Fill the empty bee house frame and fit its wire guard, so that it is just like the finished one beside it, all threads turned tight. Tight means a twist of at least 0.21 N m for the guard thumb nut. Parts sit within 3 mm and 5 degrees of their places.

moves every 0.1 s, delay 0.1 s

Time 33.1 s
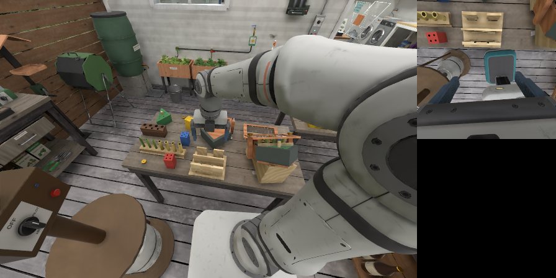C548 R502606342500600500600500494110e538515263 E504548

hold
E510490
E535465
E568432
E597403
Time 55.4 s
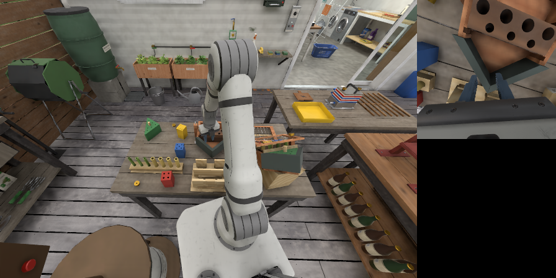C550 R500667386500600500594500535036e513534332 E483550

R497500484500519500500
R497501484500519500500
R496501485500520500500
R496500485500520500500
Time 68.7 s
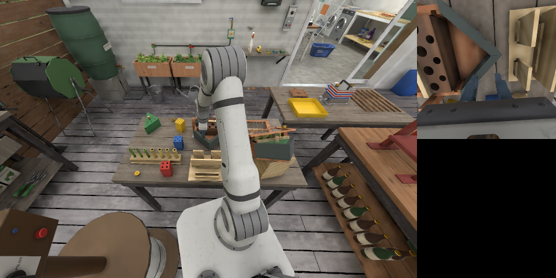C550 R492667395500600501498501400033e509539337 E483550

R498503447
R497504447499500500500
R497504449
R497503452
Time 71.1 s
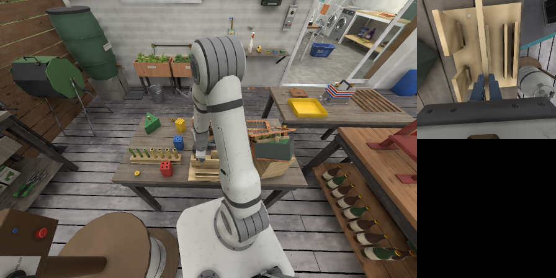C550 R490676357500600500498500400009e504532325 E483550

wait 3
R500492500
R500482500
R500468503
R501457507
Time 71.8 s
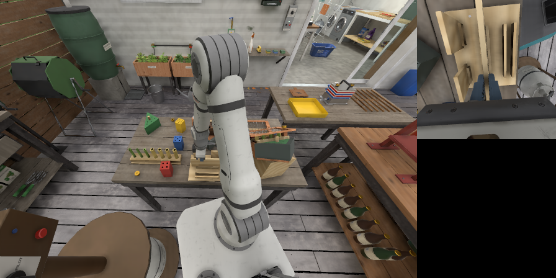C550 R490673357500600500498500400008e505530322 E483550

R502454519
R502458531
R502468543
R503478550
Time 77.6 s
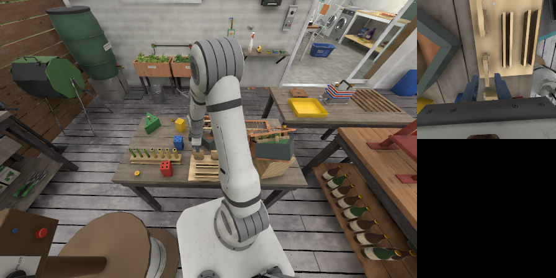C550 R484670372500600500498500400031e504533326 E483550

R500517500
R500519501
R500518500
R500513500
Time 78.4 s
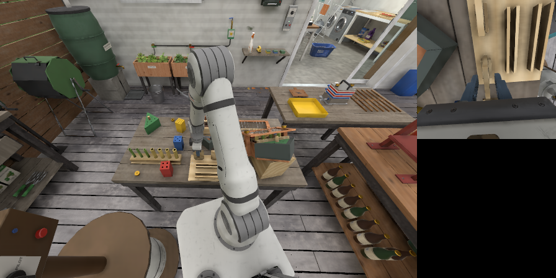C550 R484680372500600500498500400031e501539333 E483550

hold
R500500500500500500500
hold
hold
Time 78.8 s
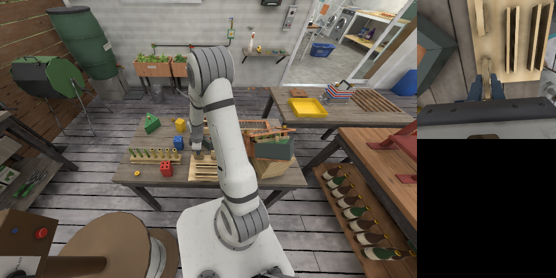C550 R484680373501600500498500400012e501539333 E483550

hold
hold
hold
R500492499
R500482500
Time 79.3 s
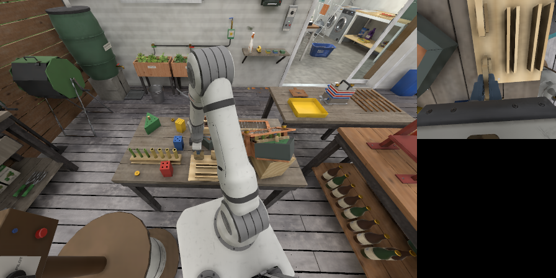C550 R484680373500600500498500400008e501539333 E483550

R501468504500498500500
R502459508500495500500
R502460517500490500500
R503468525500485500500
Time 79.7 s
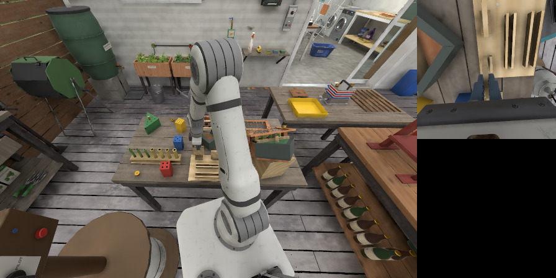C550 R485668374500600500501500400008e504532326 E483550

R504476531499482500500
R505480533500481500500
R505485532500480500500
R504489533500480500500
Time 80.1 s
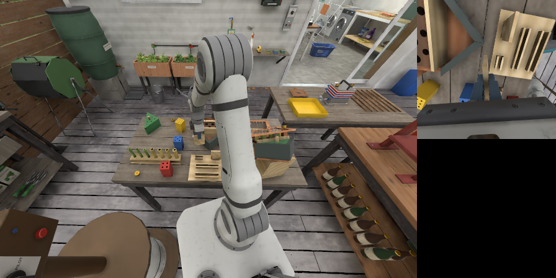C550 R486656386500600500526500403008e508531325 E483550

R504494533500480500500
R504496533501481500500
R505496532501481500500
R505496533500480500500
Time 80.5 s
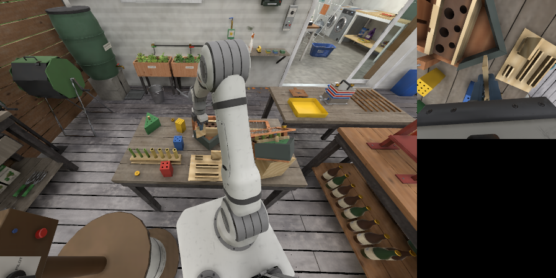C550 R488653400500600500552500415008e508535332 E483550

R504496533500480500500
R504496533501481500500
R504496532501481500500
R505496532500480500500
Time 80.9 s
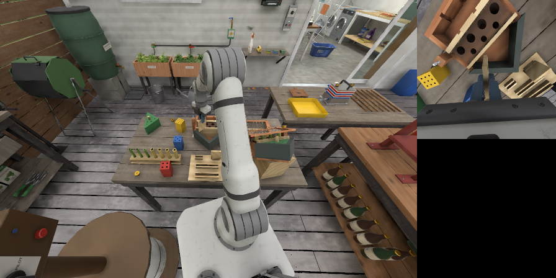C550 R490651414500600500575500433008e509541339 E483550

R505496533500480500500
R504496533500480500500
R504496532501481500500
R505496532501481500500
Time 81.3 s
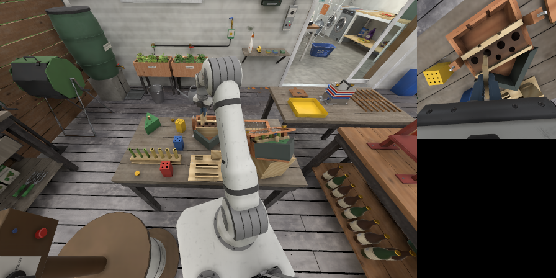C550 R492650428500600499591500458008e509549347 E483550

R505496532500481500500
R504497531500481500500
R503504526501484500500
R503511520501488500500
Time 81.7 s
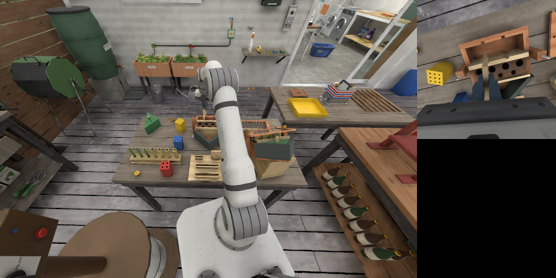C550 R494648442500600499599500485008e510560356 E483550

R502517512500493500500
R501518506500497500500
R500511501
hold
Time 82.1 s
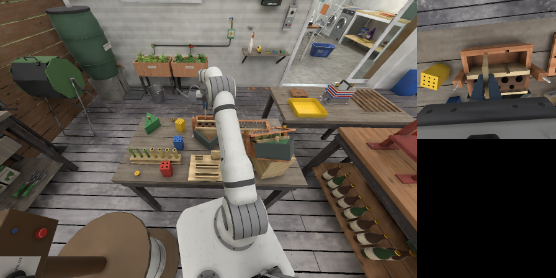C550 R495654448500600499600500497008e510568360 E483550

hold
R500500500
hold
R500501499
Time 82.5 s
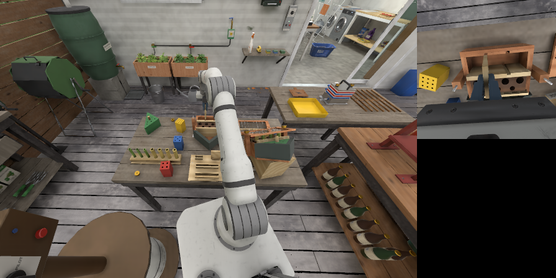C550 R495655448500600500600500497008e510568361 E483550

R500503499
R500506500
R500508500
R500508500
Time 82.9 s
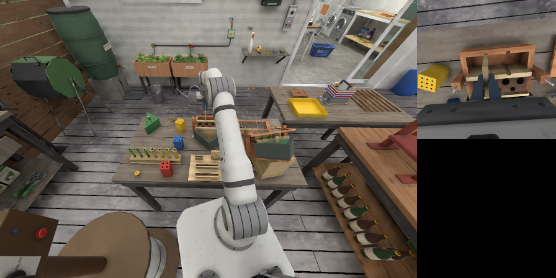C550 R494657448500600500600500497008e510568361 E483550

R500508499
R500508499
R500508500
R500509500
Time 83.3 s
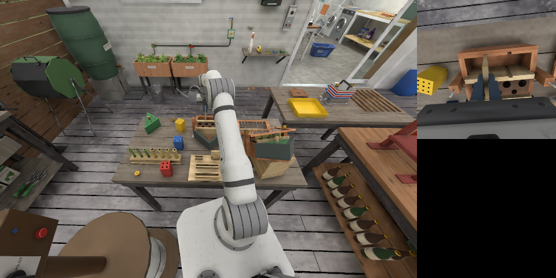C550 R494661447500600500600500497008e510570362 E483550

R500512500
R500519500
R500525500
R500528500
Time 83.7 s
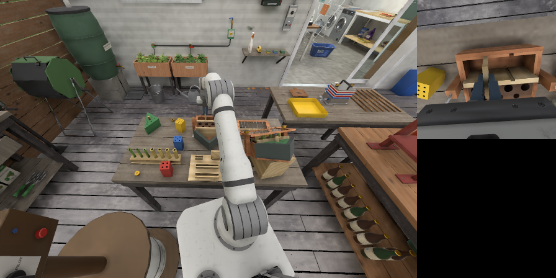C550 R494666448500600500600500497008e510572363 E483550

R500527500
R500521500
R500514500
R500507499
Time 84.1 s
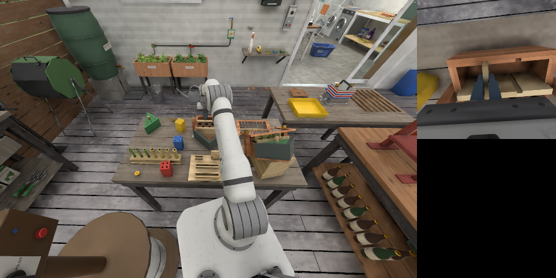C550 R494677448500600500600500497008e509578365 E483550

hold
hold
R500500500
R500500500500500500510
R501500500500500500508
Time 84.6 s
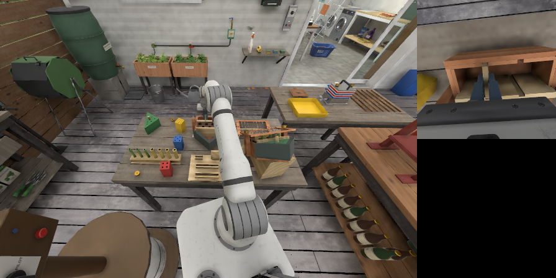C550 R494679448500600500600500497008e509579366 E483550

hold
hold
R500498500
R499492500
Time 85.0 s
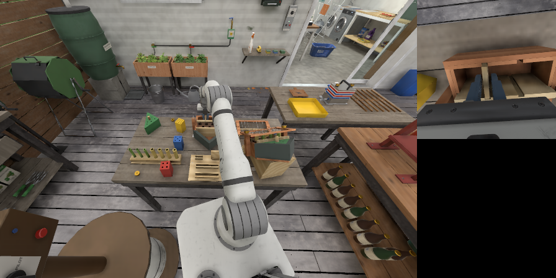C550 R495679448500600500600500497018e509579366 E483550

R500483500
R500472498500501500500
R501466494500503500515
R503472487500507500500
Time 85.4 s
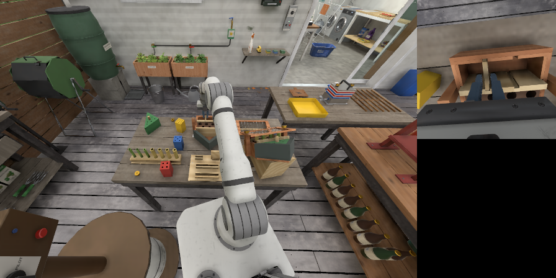C550 R495669447500600500600500495017e510572363 E483550

R505483480500511500500
R506494474500515500500
R507500470500518500500
R507502468499519500500
